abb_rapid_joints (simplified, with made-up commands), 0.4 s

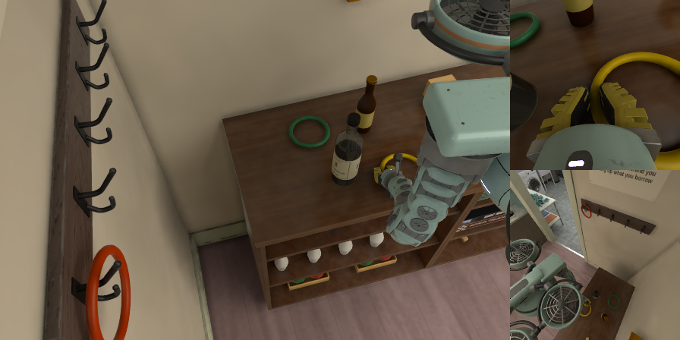R joints 120 -4 -5 19 53 -10 100, 211 -342 18, 6 -82 -57, -100 -8 0, 14. Torso joints 954. Camera 617 497 1262, 3 -58 -81, -100 4 -7
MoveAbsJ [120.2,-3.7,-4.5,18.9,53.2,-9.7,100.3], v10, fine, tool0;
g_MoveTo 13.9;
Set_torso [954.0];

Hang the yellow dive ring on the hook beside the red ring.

MoveAbsJ [122.0,-4.0,-2.9,21.3,50.2,-14.0,115.7], v60, fine, tool0;
g_MoveTo 6.5;
